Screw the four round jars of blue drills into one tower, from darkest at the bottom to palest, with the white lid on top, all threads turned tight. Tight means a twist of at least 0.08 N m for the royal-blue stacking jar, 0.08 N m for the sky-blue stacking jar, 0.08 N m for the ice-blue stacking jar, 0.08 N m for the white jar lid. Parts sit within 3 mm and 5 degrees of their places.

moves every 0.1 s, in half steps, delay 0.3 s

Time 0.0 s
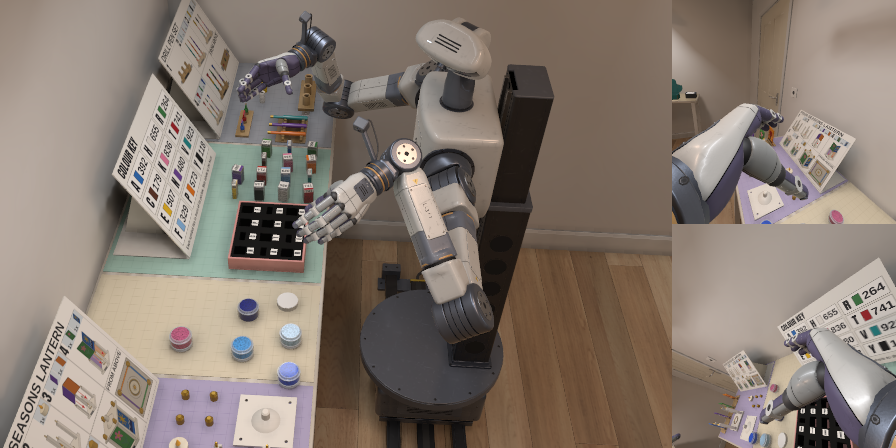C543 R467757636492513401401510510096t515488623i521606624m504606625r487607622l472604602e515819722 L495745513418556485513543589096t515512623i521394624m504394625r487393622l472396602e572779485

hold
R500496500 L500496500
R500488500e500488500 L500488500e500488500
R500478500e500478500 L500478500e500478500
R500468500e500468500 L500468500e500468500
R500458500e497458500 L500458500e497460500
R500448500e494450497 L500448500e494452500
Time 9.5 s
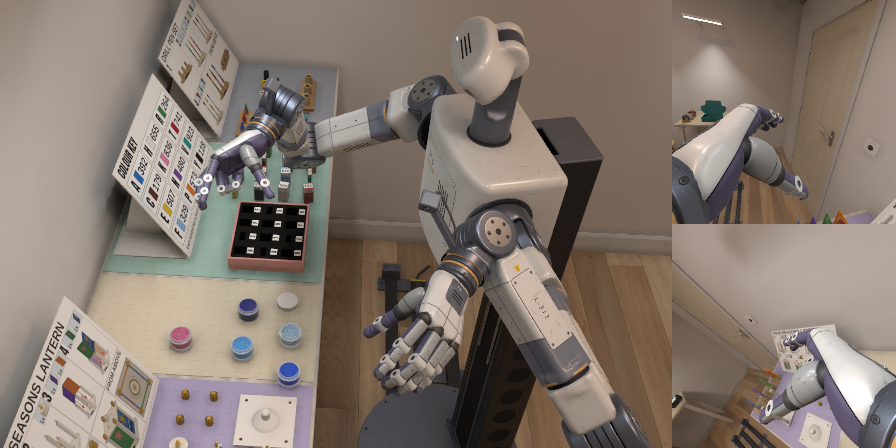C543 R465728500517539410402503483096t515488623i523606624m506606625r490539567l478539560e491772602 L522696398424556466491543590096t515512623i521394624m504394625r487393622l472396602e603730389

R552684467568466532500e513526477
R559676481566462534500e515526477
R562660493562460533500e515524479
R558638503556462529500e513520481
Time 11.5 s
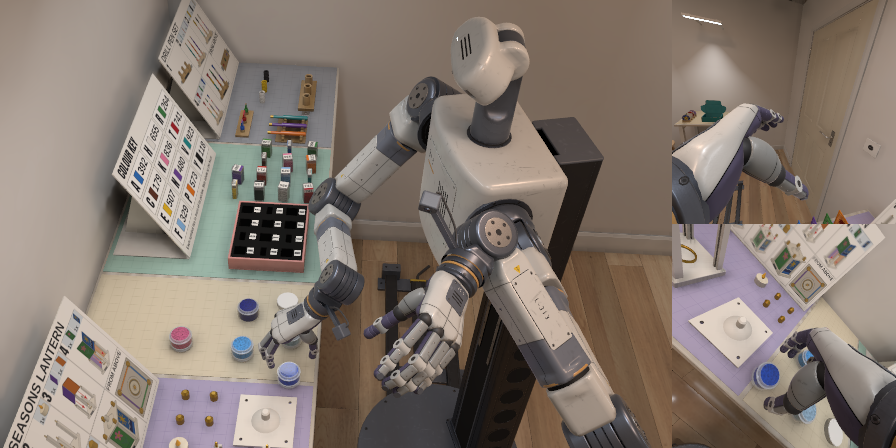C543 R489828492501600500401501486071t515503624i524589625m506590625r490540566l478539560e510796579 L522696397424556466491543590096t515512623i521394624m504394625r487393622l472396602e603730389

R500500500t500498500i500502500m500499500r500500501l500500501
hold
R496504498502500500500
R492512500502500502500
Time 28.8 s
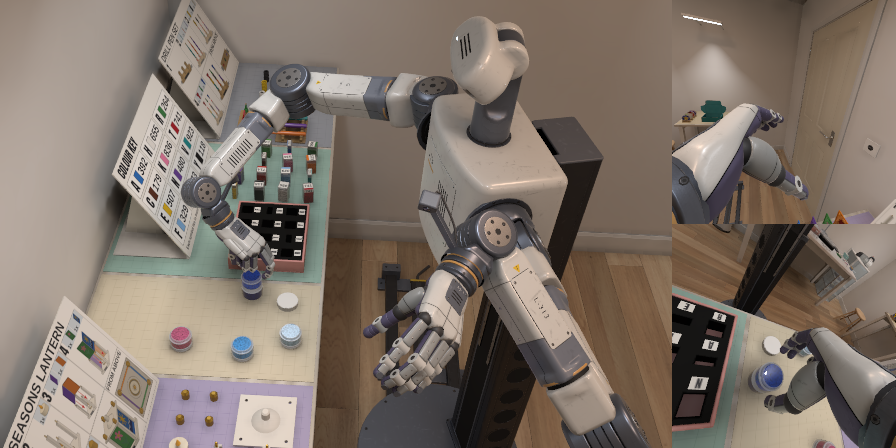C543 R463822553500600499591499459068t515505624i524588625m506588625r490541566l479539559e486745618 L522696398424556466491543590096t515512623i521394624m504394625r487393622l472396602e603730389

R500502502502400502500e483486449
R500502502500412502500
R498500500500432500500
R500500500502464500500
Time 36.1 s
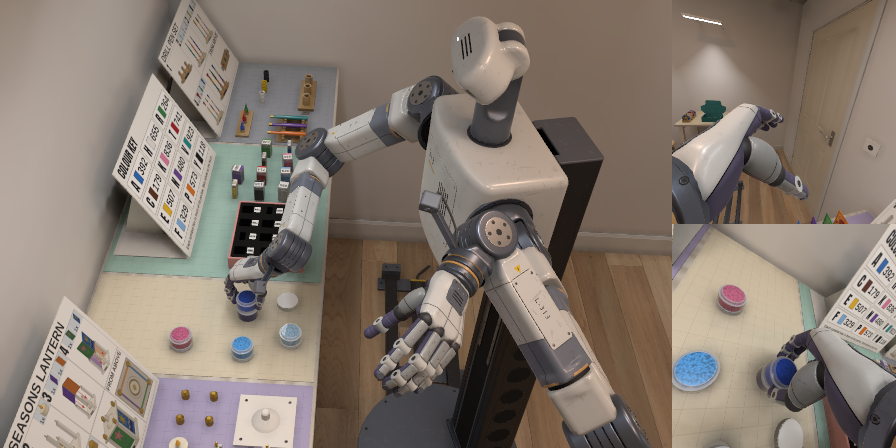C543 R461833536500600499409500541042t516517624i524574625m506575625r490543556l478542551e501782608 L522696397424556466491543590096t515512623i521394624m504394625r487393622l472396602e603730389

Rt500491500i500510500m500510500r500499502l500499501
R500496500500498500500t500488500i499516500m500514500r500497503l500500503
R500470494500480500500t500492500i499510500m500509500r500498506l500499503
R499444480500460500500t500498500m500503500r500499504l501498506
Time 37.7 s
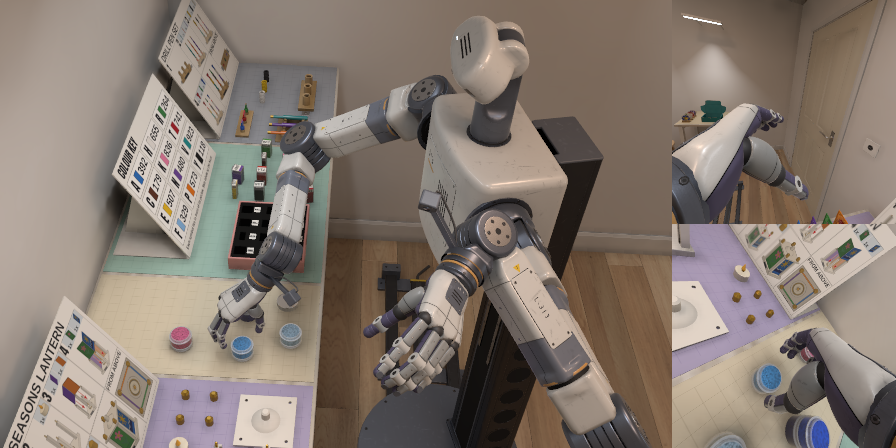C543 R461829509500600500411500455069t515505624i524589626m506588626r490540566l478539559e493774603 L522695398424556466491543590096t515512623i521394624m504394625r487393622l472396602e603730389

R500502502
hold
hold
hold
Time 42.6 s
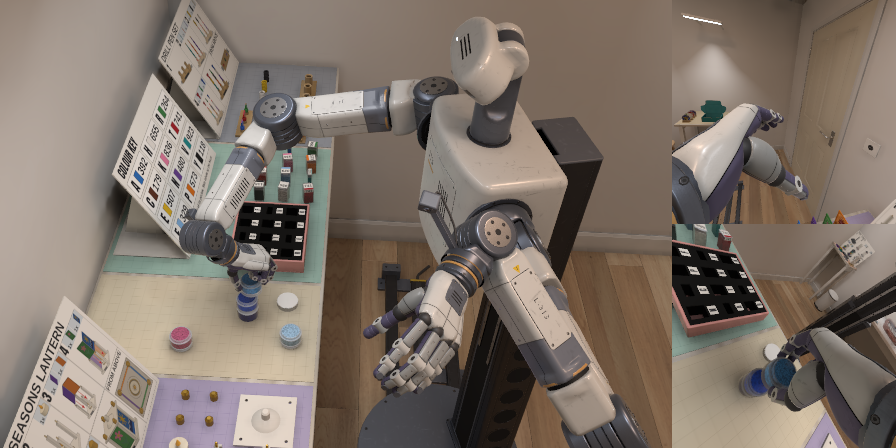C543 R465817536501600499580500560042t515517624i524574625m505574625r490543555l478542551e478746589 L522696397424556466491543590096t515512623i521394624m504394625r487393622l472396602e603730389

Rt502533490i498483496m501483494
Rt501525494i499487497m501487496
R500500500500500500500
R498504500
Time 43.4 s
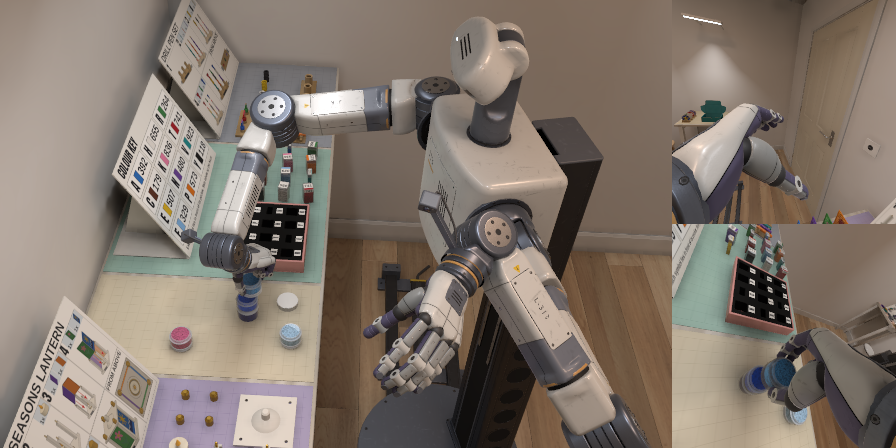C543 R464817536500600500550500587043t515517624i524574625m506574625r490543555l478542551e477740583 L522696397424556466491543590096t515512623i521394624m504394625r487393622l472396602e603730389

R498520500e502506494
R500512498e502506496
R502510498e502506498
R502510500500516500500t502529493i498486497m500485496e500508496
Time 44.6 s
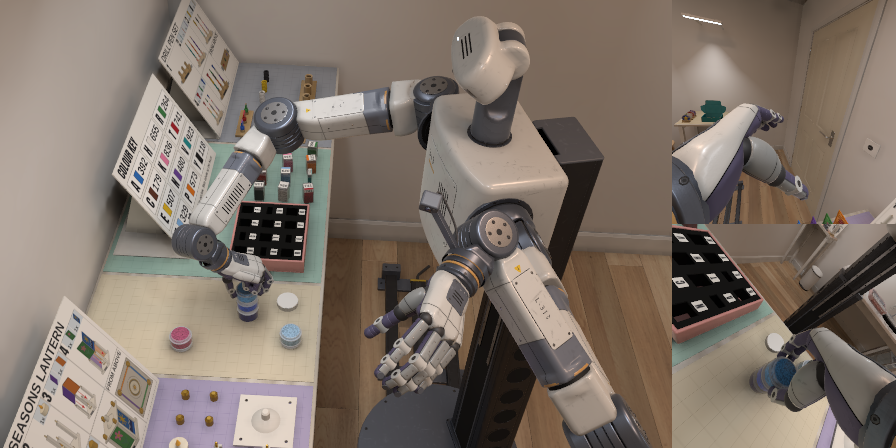C543 R462825537500600500595500531042t516517624i524574625m506574625r490543555l478542551e479748588 L522696398424556466491543590096t515512623i521394624m504394625r487393622l472396602e603730389

R500512500500608500500e531508594
R500512500500608500500e535504592
R498512500498608500500e539498588
R498512500498604500500e536486578
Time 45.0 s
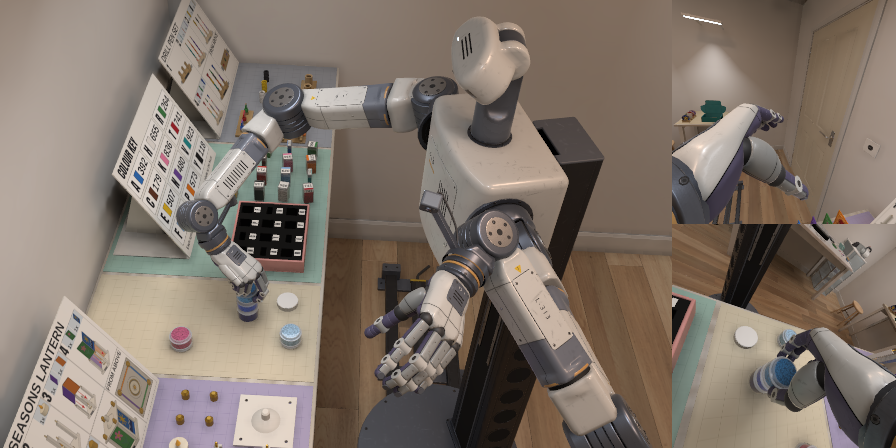C543 R462825536500600500590500456042t516517624i524574625m506574625r490543555l478542551e482750605 L522696398424555466491543590096t515512623i521394624m504394625r487393622l472396602e603730389

R498512502498594500500e527480559
R498512502500584498500e518476541
R498512502500574498500e509476524
R500512502500564500500e513498519
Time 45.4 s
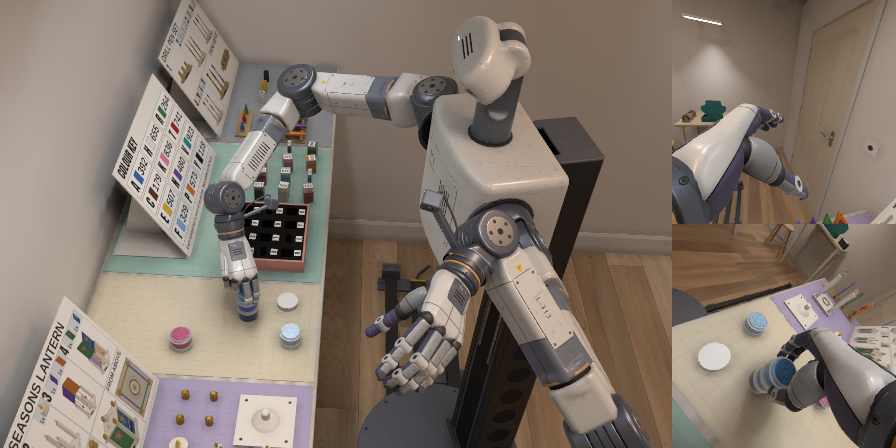C543 R462825536499600500526501403042t516517624i524574625m506574625r490543555l478542551e489748623 L522695398424555466491543590096t515512623i521394624m504394625r487393622l472396602e603730389

R500512502500560500500e519522519
R500512502500562498500
R500512502500566498500
R500512502500576500500
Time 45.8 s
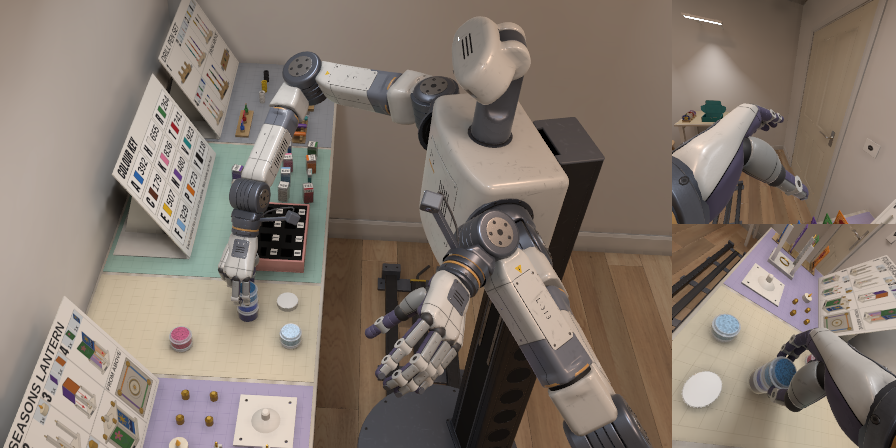C543 R462825536500600500475500403042t516517624i524574625m506574625r490543555l478542551e492744629 L522696397424555466491543590096t515512623i521394624m504394625r487393622l472396602e603730389

R500512502500588500500
R498512502500598500500
R498512502500606500500e499568450
R498512502500594500500e491554442
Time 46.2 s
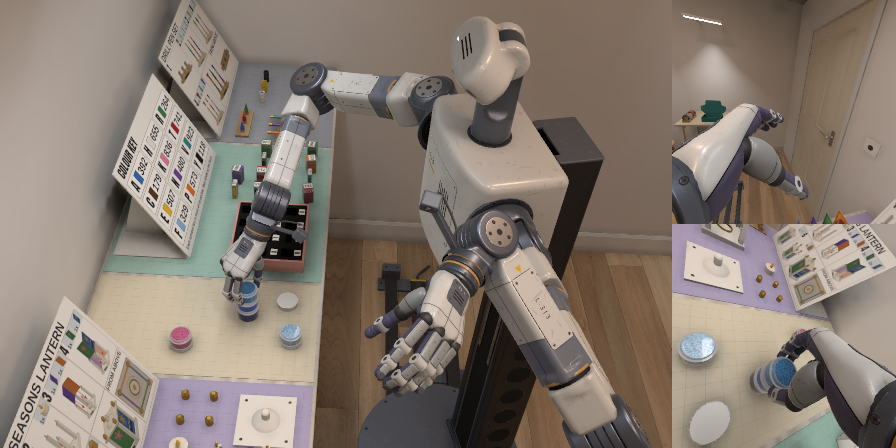C543 R462825536500600500431500427042t515517624i524574625m506574625r490543555l478542551e497752632 L522696397424556466491543590096t515512623i521394624m504394625r487393622l472396602e603730389

R500512502502558500500
R500510502502522500500
hold
hold
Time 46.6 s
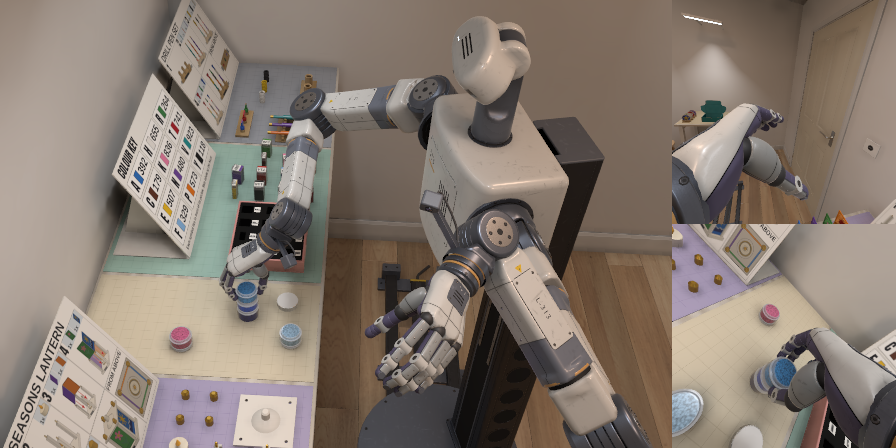C543 R462825536500600499401500486042t515517624i524574625m506574625r490543555l478542551e497765624 L522696397424556466491543590096t515512623i521394624m504394625r487393622l472396602e603730389

R500506502t502524495i498489498m500488497
R500502502t500506500i500497500m500497500
R500502502t500498500i500501500m500501500
Rt500497500i500503500m500503500
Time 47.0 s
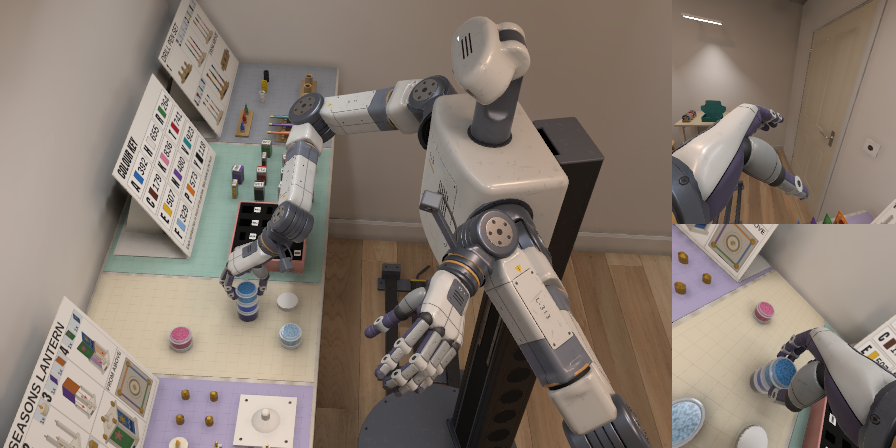C543 R462825536500600499401500490042t515517624i524574625m506574625r490543555l478542551e497766622 L522696398424556466491543590096t515512623i521394624m504394625r487393622l472396602e603730389

Rt500494500i500507500m500506500r500499501l500500501
R502502502500492500500t500491500i500512500m500511500r500498504l500498504
R500498500500458500500t500494500i500508500m500508500l501497504
R500496498500418500500t500498500i499503500m500504500r500498506l501499503
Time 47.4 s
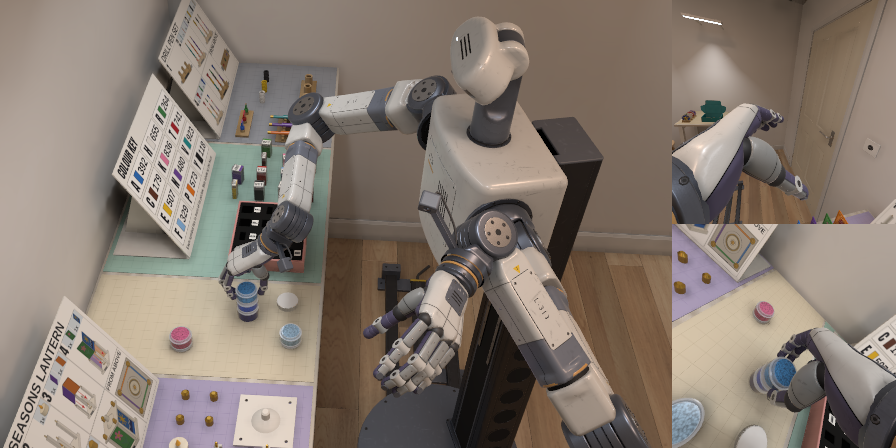C543 R462825536500600500400500490048t515514624i524577625m506577626r490543556l478542551e497766622 L522696397424556466491543590096t515512623i521394624m504394625r487393622l472396602e603730389

R500498500500400500500t500501500r500500504e505438554
R500498502498398500500i500499500r500500504l500500502
R500498500498410498500t500501500r500500502
R498498500498422500500t500501500r500500502l500500502
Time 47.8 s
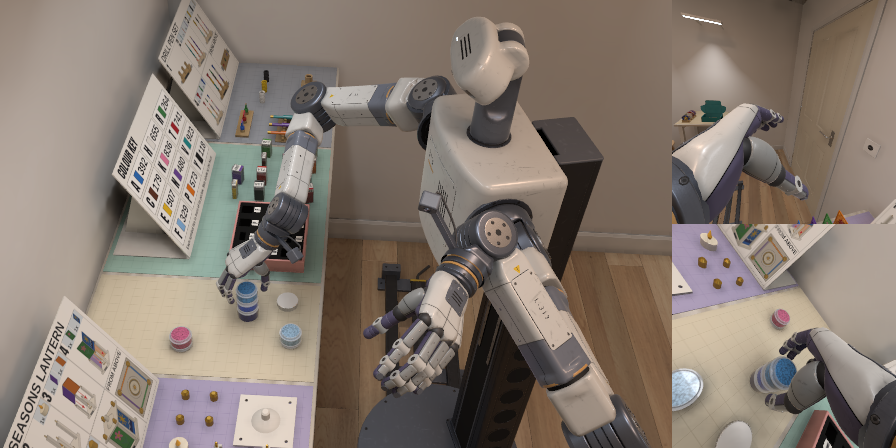C543 R462825536500600501412501453064t515507624i524586626m506585626r490541561l478540555e498762627 L522696397424556466491543590096t515512623i521394624m504394625r487393622l472396602e603730389

R498498498498430500500r500500502
R498498500498436500500l500500502
R498498500500440500500r500499501
R498500502500438500500l501500501
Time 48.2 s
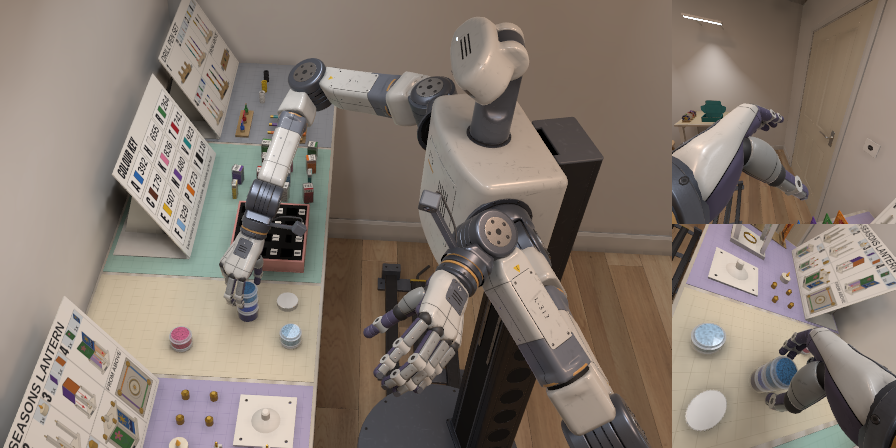C543 R462825537500600501457501410062t515508624i524585626m506585626r490541564l478540557e496749632 L522696397424556466491543590096t515512623i521394624m504394625r487393622l472396602e603730389

R500500500500430500500l501500501e495532478
R502500498498420500500
R502500500498406498500l500499501
R500498498500398500500
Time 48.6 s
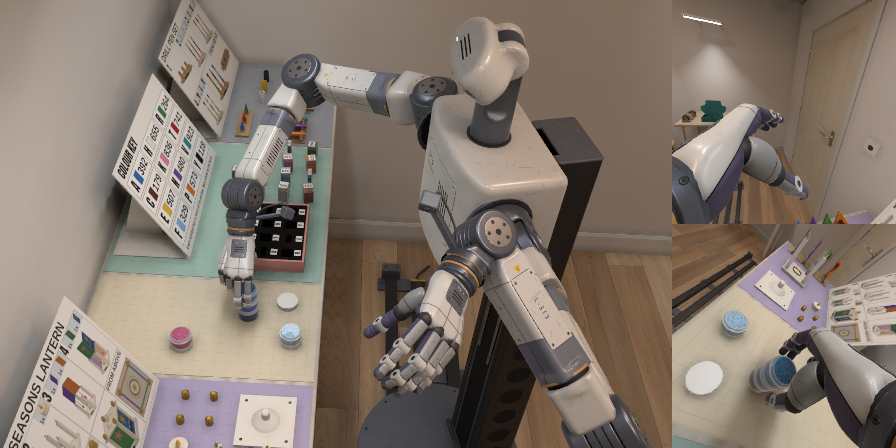C543 R462825537500600501500501400062t515508624i524585625m506585626r490540566l478540559e492745629 L522696398424556466491543590096t515512623i521394624m504394625r487393622l472396602e603730389

R500500498500396500500e461508414
R502500498500392500500
R500500500500394500500
R500500502502394502500e473490409
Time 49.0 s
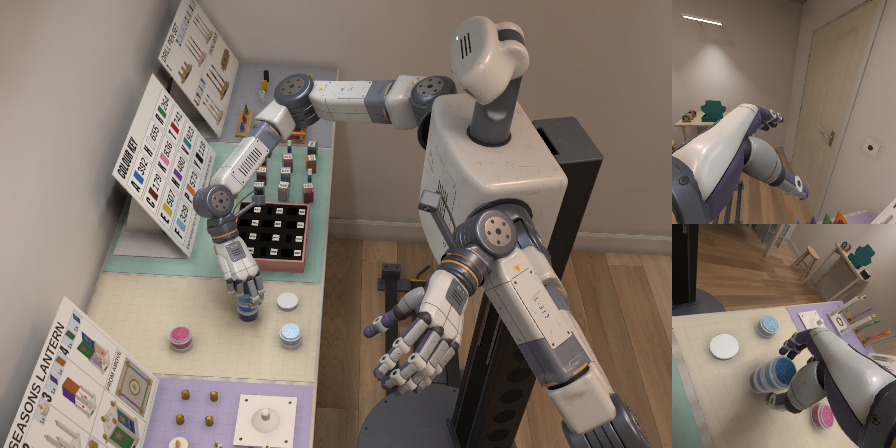C543 R462825537500600500564500423062t515508624i524585625m506585626r490540566l478539560e488752619 L522696398424556466491543590096t515512623i521394624m504394625r487393622l472396602e603730389

R500500502502394502500e473476409
R498500502502394502500
R496500500502394502500e488480429
R498500502502394502500
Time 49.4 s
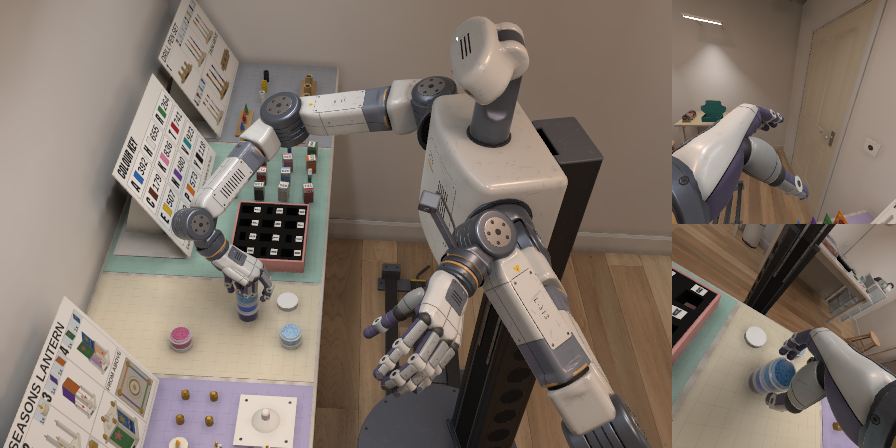C543 R462825536500600499599499489062t515508624i524585625m506585626r490540566l478539560e481752600 L522696398424556466491543590096t515512623i521394624m504394625r487393622l472396602e603730389

R498500502502392502500e494474456
R498502502500400502500
R498500500500438502500
hold
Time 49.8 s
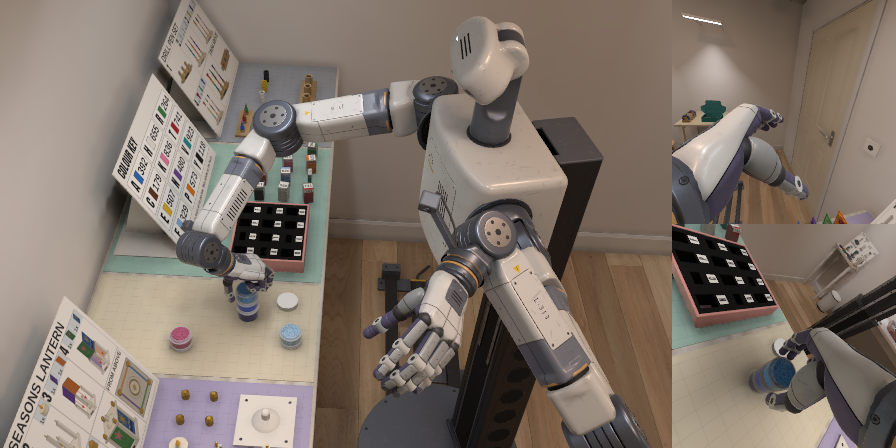C543 R462825537501600499579500562062t515509624i524585625m506585626r490540566l478539560e478747585 L522696397424556466491543590096t515512623i521394624m504394625r487393622l472396602e603730389

R500500500502496500500
hold
hold
R500502500t500506500i500494500m500494500
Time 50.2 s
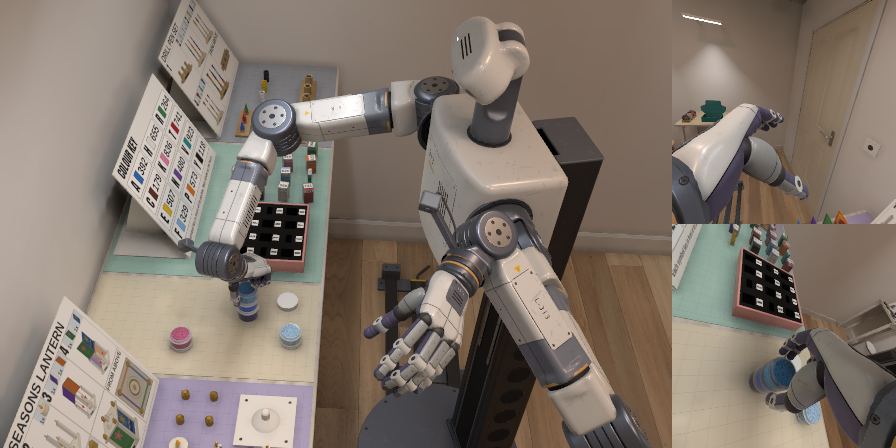C543 R462825537500600500551500586062t515509624i524585625m506585626r490540566l478539560e478744582 L522696397424556466491543590096t515512623i521394624m504394625r487393622l472396602e603730389

R500504498t500512500i500488500m500488500
Rt500512500i500488500m500488500
Rt500511500i500488500m500488500
Rt501507499i499497499m500498499l501500499
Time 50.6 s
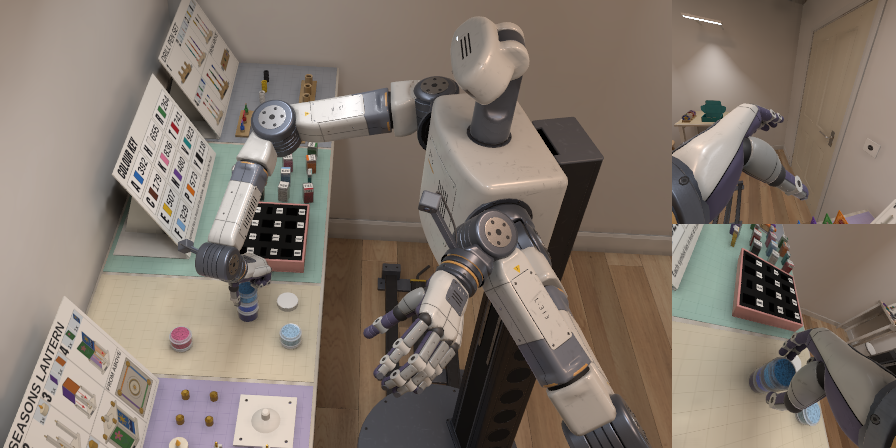C543 R462825537500600500550500586055t515512624i524581626m506582626r490540566l478539560e478744581 L522696397424556466491543590096t515512623i521394624m504394625r487393622l472396602e603730389

R500500500498508500500t502520496i498492498m500492497r500500498l501500497
R500504500498544500500t503533490i498486496m500487494r500500497
R500506500500582500500t503533490i498484496m500485494r500500497l501500497e505520520
R500508500500600500500t503535489i498480495m500482494r500500497l501500497
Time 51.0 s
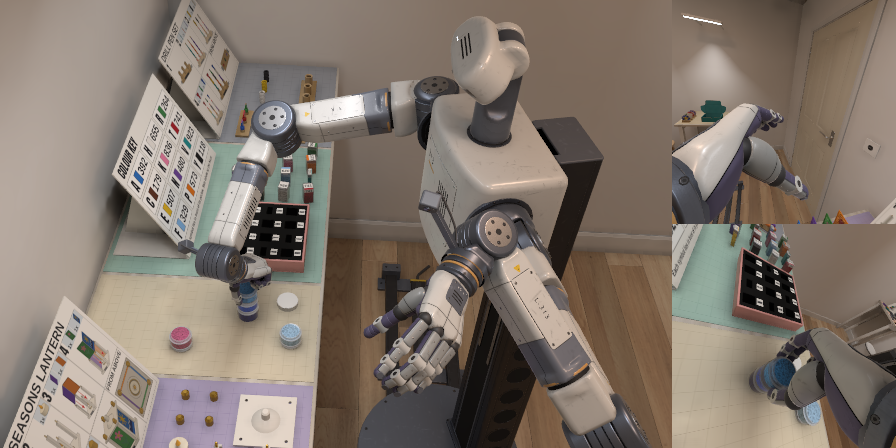C543 R462825537500600500551500586045t515516625i524575626m506575626r490540566l479539559e478745581 L522696398424556466491543590096t515512623i521394624m504394625r487393622l472396602e603730389

R500508502500604500500t502534490r500500497e506520544
R502508502500606500500r500500497l500500498e509514562
R502508502500606500500i498481496r500500497l500500498e512516571
R500508500500604498500e519516581
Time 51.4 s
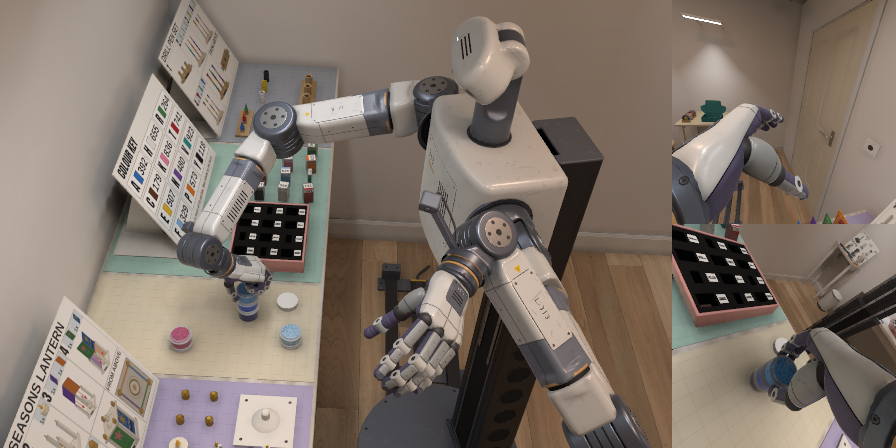C543 R462826536500600500590500544042t515518624i524575625m506575625r490540562l479539555e479748585 L522696397424556466491543590096t515512623i521394624m504394625r487393622l472396602e603730389

R500510500498606498500r500501498l500501498e523512589
R502508500498606500500e529508595
R502508500500606500500e535504594
R502510500500606500500t504535489r499501499l500501499e537498588
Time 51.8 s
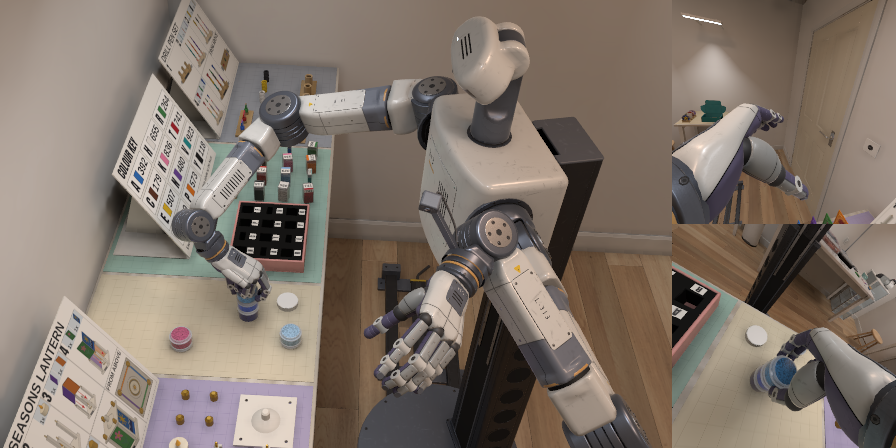C543 R462826536500600500598500479042t515518624i525575625m506575625r490539559l479539553e481751599 L522696397424556466491543590096t515512623i521394624m504394625r487393622l472396602e603730389

R500510500498604500500e537490580
R502510500498596500500e532484566
R502510500500586500500r500502499l500501499e521478545
R500510500500576500500e514478531
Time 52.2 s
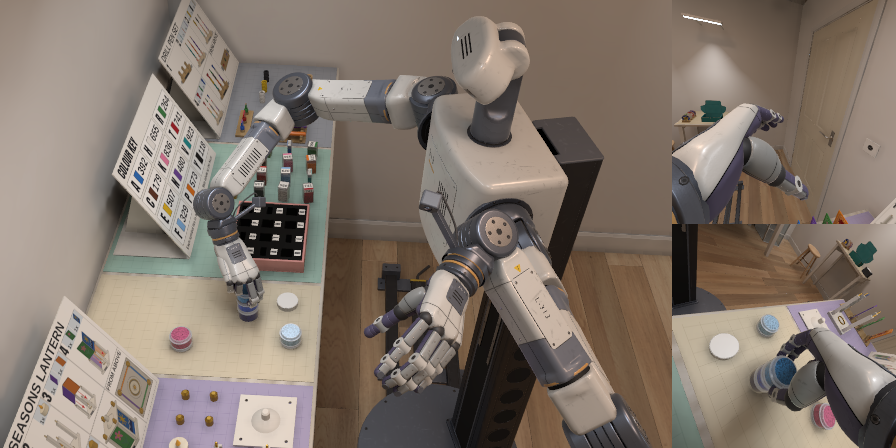C543 R462826536500600501547501412042t515518624i525574625m506575625r490541557l479541552e487750618 L522696398424555466491543590096t515512623i521394624m504394625r487393622l472396602e603730389

R502510500498566500500e513490523
R502510500498558500500e519516521
R504510500500560500500
R502510500500564500500
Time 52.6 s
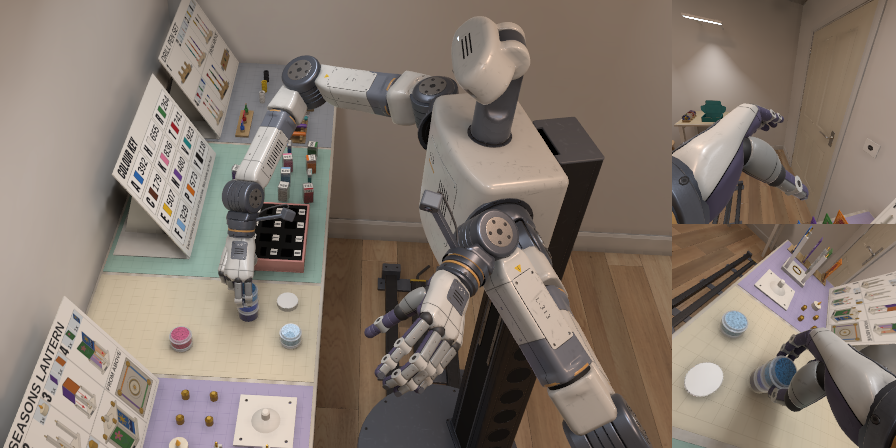C543 R462826536500600501488501401042t515517624i525574625m506574625r490542556l478542551e492746628 L522695398424555466491543590096t515512623i521394624m504394625r487393622l472396602e603730389

R502512500500572500500
R502510500500584500500
R502510498500596500500
R500510498500602500500e501568454
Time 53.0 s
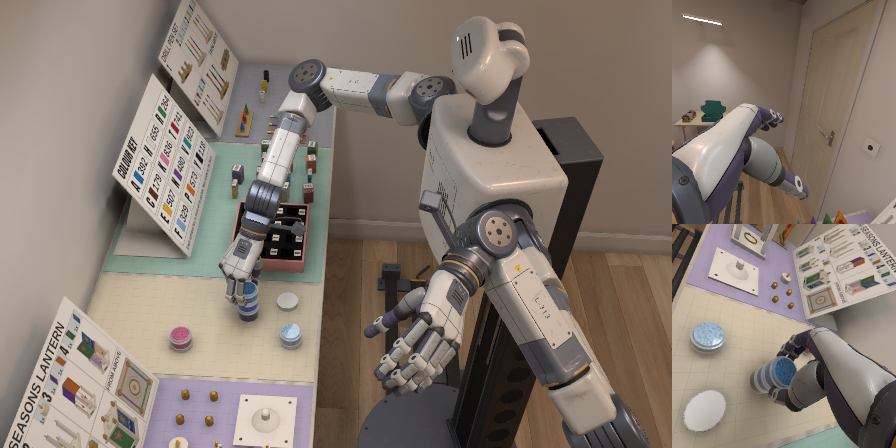C543 R462826536500600500446500416042t514517624i525574625m506574625r490543556l478542551e496750632 L522696398424556466491543590096t515512623i521394624m504394625r487393622l472396602e603730389

R500510498500600500500t506535489m499483495e493562438
R500508498502568502500
hold
hold
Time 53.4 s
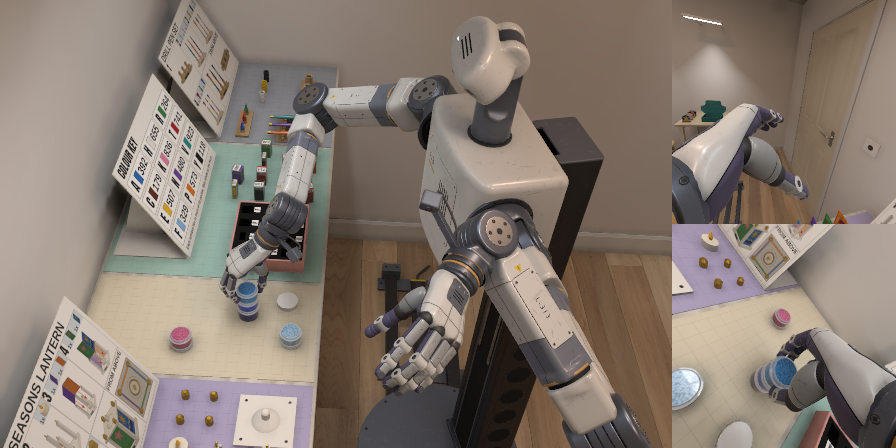C543 R462826536501600499405500469042t514517624i525574625m506574625r490543556l478542551e499763628 L522695398424556466491543590096t515512623i521394624m504394625r487393622l472396602e603730389

R502508500500500500500
hold
hold
R500504498t504529493i498485497m500487497
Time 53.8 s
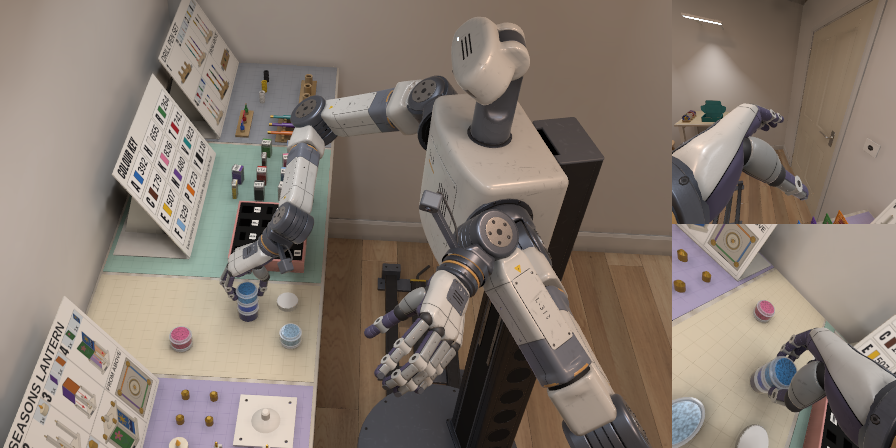C543 R462826537500600500400500490042t515517624i524574625m505574625r490543556l478542551e498768622 L522695398424556466491543590096t515512623i521394624m504394625r487393622l472396602e603730389

R500500498t501511498i499494499m500495499
Rt500499500i500501500m500501500
Rt500497500i500503500m500503500
Rt500496500i500505500m500505500
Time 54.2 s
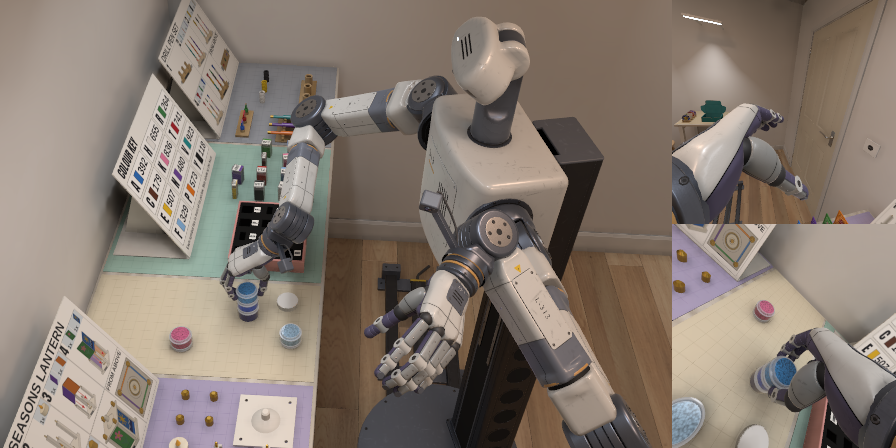C543 R462826537500600499400500491042t515517624i524574625m505574625r490543556l478542551e498768622 L522696398424556466491543590096t515512623i521394624m504394625r487393622l472396602e603730389

R502496500500496500500t501487500i500514500m500515500r500498503l500499501
R502470500500484500500t500489500i500511500m501511500r500498506l501498505
R506442496500470500500t500494500r500498506l500499504
R527428480500456500500i499501500r500500503l501499506
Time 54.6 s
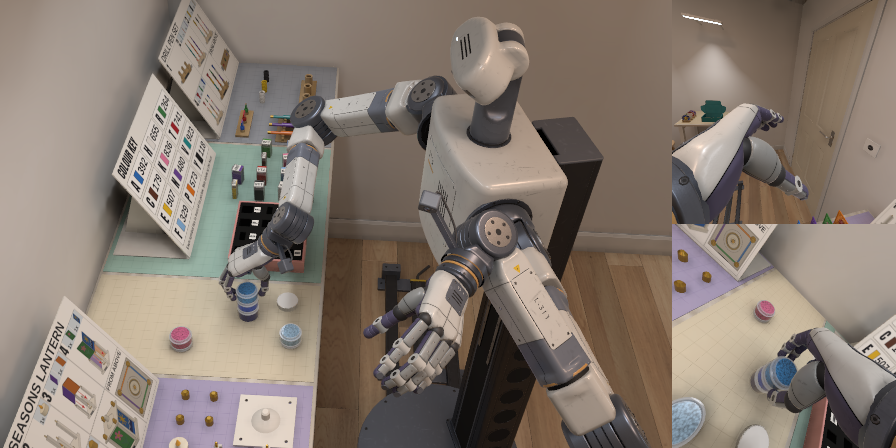C543 R462826536500600500400500490051t515513624i524579625m505579625r490542556l478542551e498768622 L522696397424556466491543590096t515512623i521394624m504394625r487393622l472396602e603730389

R556436461500448500500t500501500r500500502e486464509
R579468444500444500500t500501500r500500502l501499504e485482491
R591510437500444500500t500501500r500500502l500500502
R585550441500446500500r500500502l500500501
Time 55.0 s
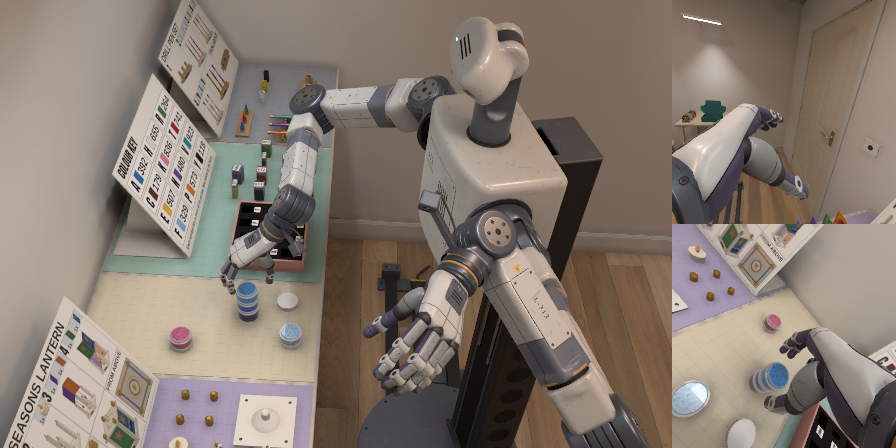C543 R464816535500600500404500471070t515504624i524588625m506588625r490540562l478540556e497763626 L522696398424556466491543590096t515512623i521394624m504394625r487393622l472396602e603730389

R571572450500446498500r500500502
R542576472500452498500
R517568489498462500500
R504542498498478500500
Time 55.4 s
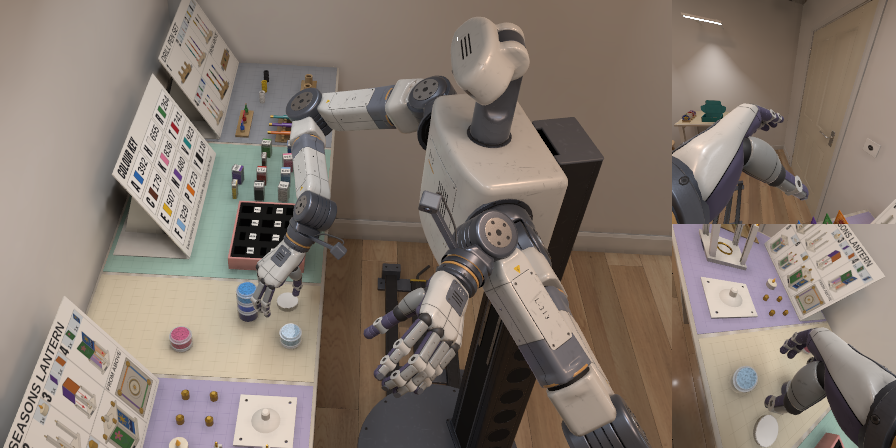C543 R482816522499600500424500435069t515505624i523588626m506588625r490540565l479539559e495763622 L522696397424556466491543590096t515512623i521394624m504394625r487393622l472396602e603730389

R500516500
hold
hold
R498520502500500500500e498500496
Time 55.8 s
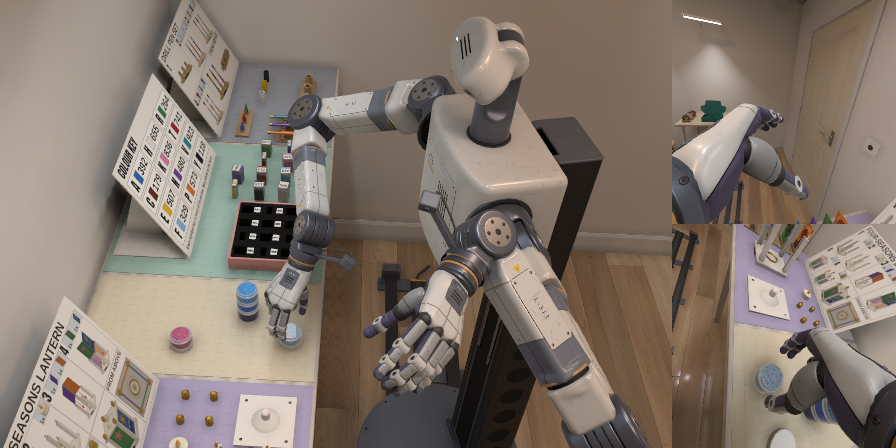C543 R488829518500600500445500417069t515505624i523588626m506588625r490540566l479539559e497767621 L522696398424556466491543590096t515512623i521394624m504394625r487393622l472396602e603730389

R496540502e504510494
R498546500502500500500
R500542500
R500524500
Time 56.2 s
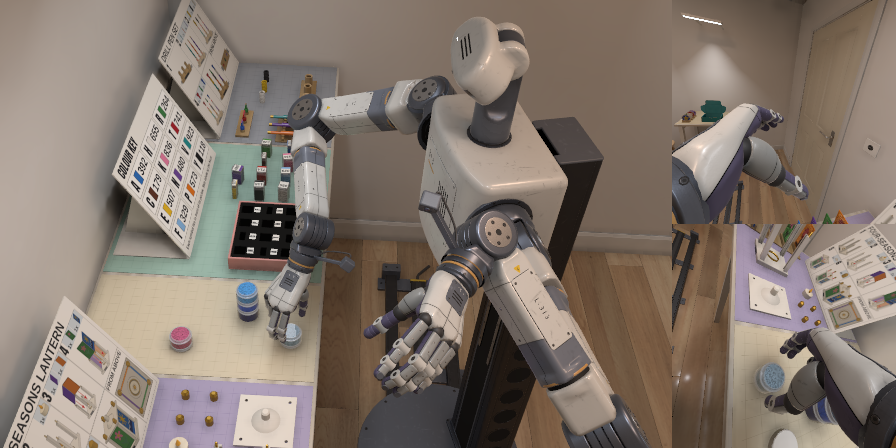C543 R488831518500600500445500416069t515505624i523588626m506588625r490540566l479539559e496767621 L522696397424556466491543590096t515512623i521394624m504394625r487393622l472396602e603730389

R500508500
hold
R500500500
Rt500507500i500495500m500494500
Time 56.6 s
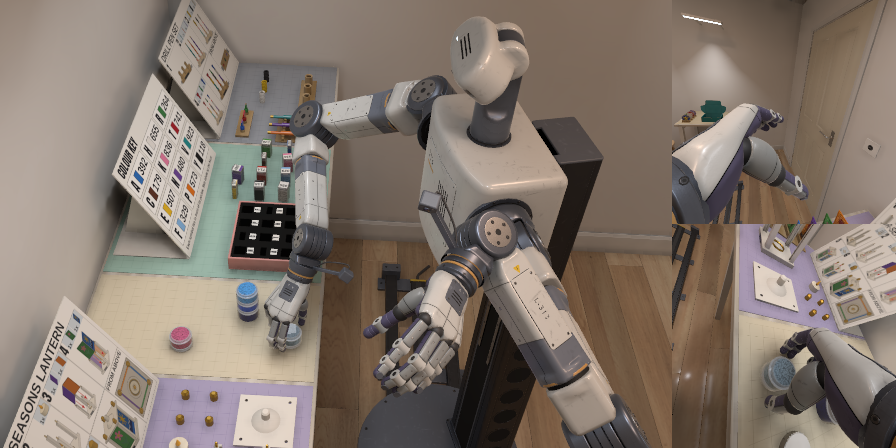C543 R487839519500600500445500416069t515505624i523588626m506588625r490540566l479539559e498770620 L522696397424556466491543590096t515512623i521394624m504394625r487393622l472396602e603730389

R500502500t500513500i500489500m500488500
Rt500513500i500489500m500488500
R500502500t500511500i500488500m500488500
Rt500510500i500489500m500489500
Rt501510499i500495499m500495498r500500499l500500499
R500496500500496500500t502524495i499492498m500492496r500500497l500500497
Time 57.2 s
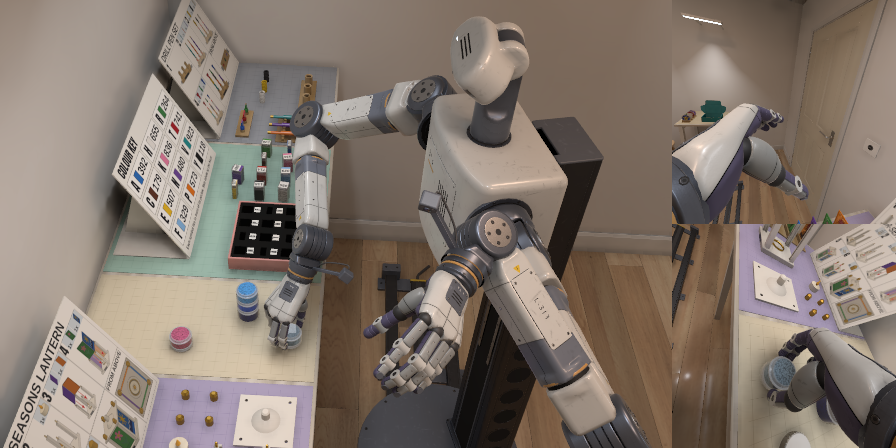C543 R487840519500600500445500416052t515514624i523580626m506580626r490540566l479539559e498770620 L522696397424556466491543590096t515512623i521394624m504394625r487393622l472396602e603730389

R500472500500470500500t504536489i498487496m499487494l501500497
R500444500500444500500t503534490r500500497
R498428500500434500500t503534489i498481495m499481494r500500497l501501498e446390501
R498426502500436498500t503533490i498480496l500500498
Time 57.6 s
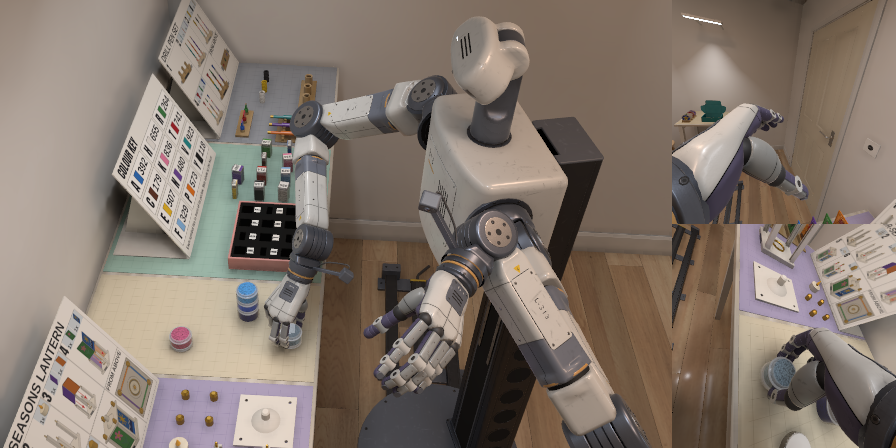C543 R487839519500600500446500416044t515516625i524575626m506575625r490540565l479539558e498770620 L522696397424556466491543590096t515512623i521394624m504394625r487393622l472396602e603730389

R496428502500438498500r500500497l500500498
R488436507500440498500l500500498
R479446515500444498500t503535489r500501497l500501498
R469452522500446500500e500478508
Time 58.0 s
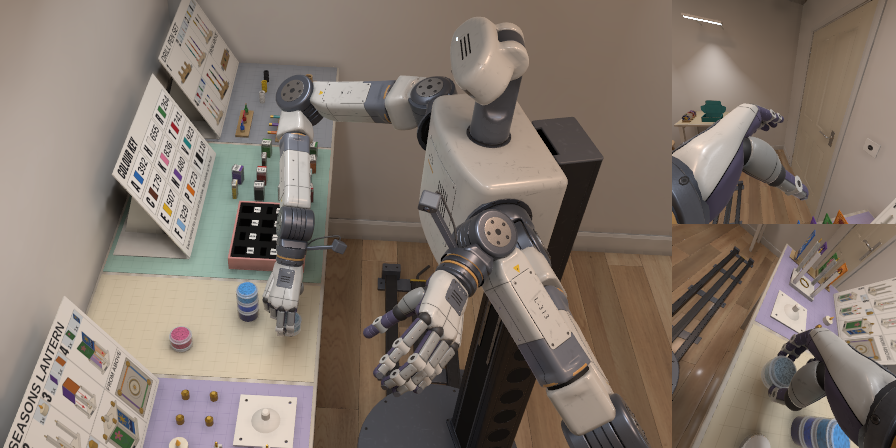C543 R487827519500600501486501401042t515518624i524576625m505575625r490540561l479540555e488750620 L522696398424556466491543590096t515512623i521394624m504394625r487393622l472396602e603730389

R469456524500448498500
R458468534500440498500m501482495r500501498l500501498
R441482547500428500500
R433492554500418500500
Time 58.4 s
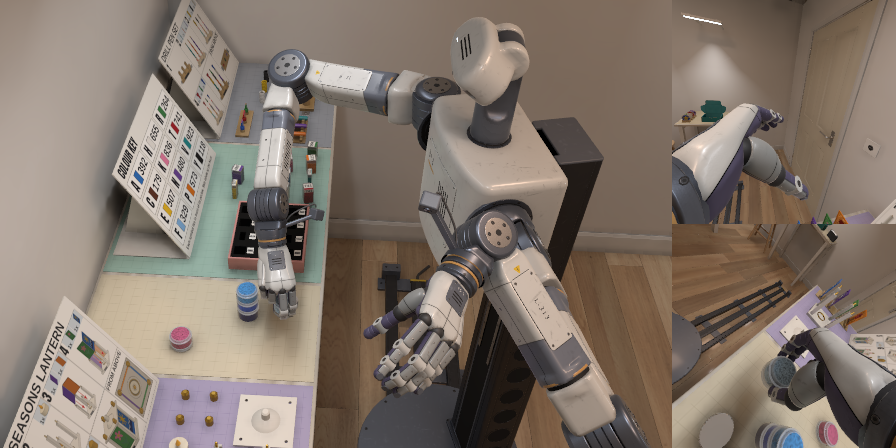C543 R484816521500600501522501402042t515518624i523575626m505575625r490541558l479540553e485736619 L522696397424556466491543590096t515512623i521394624m504394625r487393622l472396602e603730389

R435496550500406498500r499502499e477506441
R448498539500398498500e469500420
R471500522500396500500e471496413
R490500507502394502500e475494411
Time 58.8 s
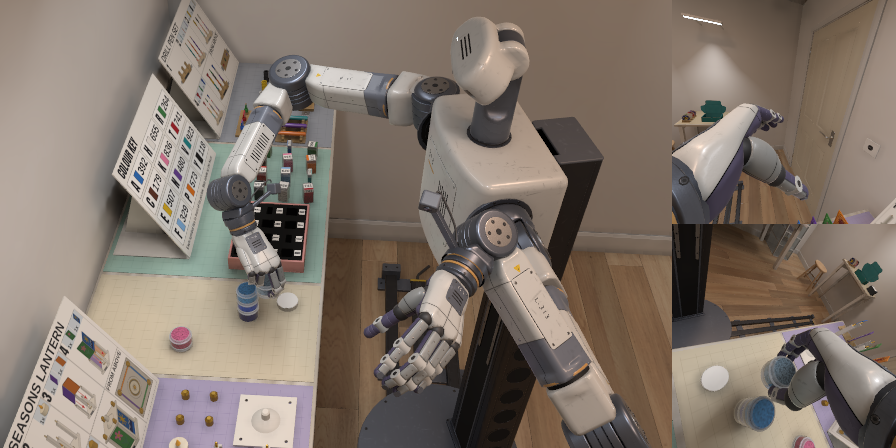C543 R472810531500600500569501428042t515518624i524575626m507575626r490542556l478541551e484740617 L522696398424556466491543590096t515512623i521394624m504394625r487393622l472396602e603730389

R498500500502394502500e481490417
R500500500502394502500
R500502500502394502500e490484434
R500502500502396502500
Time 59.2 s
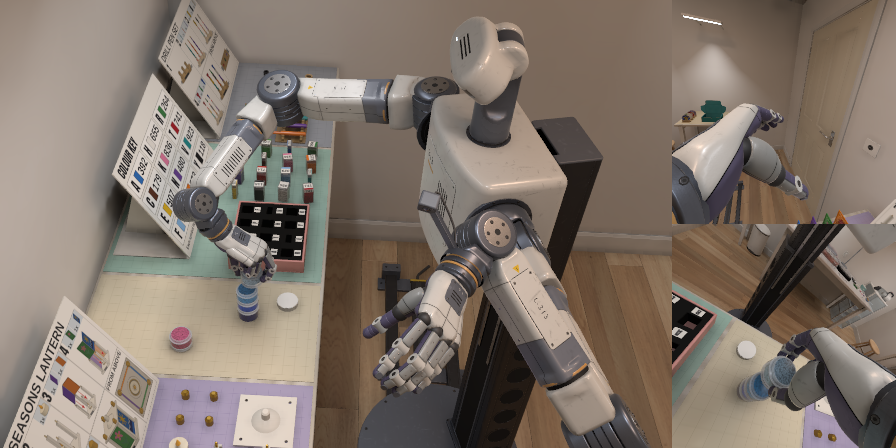C543 R465810536501600499600499494042t515518624i524575626m507575626r490543556l478541551e479739601 L522696397424556466491543590096t515512623i521394624m504394625r487393622l472396602e603730389

R498500500502408502500
R498500500502426502500e497480474
R500500500500458502500
R500500500
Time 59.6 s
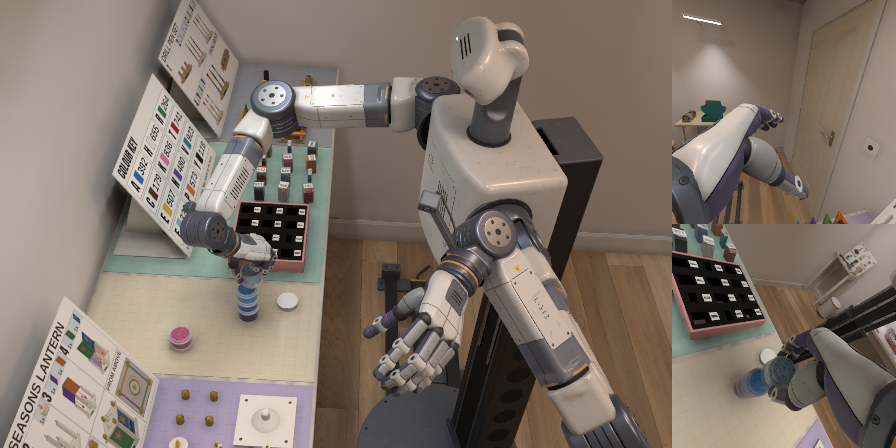C543 R465810536501600499577500564042t515518624i524575626m507575626r490543556l478541551e477737587 L522696397424556466491543590096t515512623i521394624m504394625r487393622l472396602e603730389

hold
hold
hold
hold
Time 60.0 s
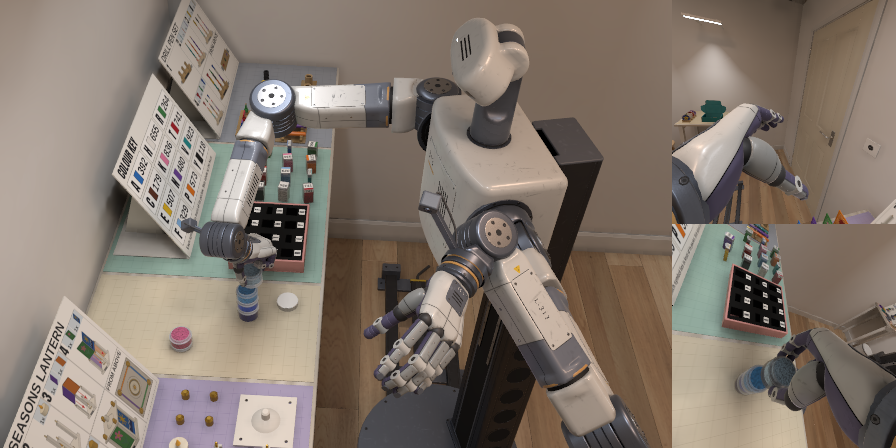C543 R465810536500600500550500587042t515518624i524575626m507575626r490543556l478541551e476734584 L522696397424556466491543590096t515512623i521394624m504394625r487393622l472396602e603730389

hold
R502500500
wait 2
R498504500
R490516501
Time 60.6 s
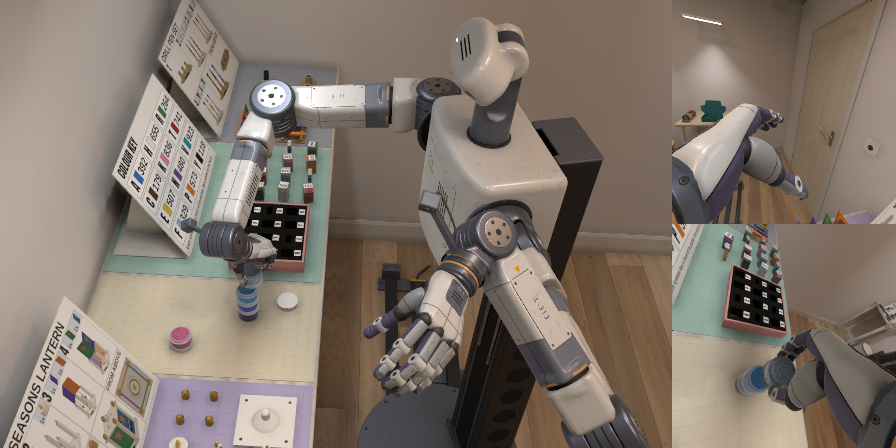C543 R465810536500600500550500586042t515518624i524575626m507575626r490543556l478541551e476734584 L522696397424556466491543590096t515512623i521394624m504394625r487393622l472396602e603730389

R484528501
R486532501
R492528500
R496520500500500500500
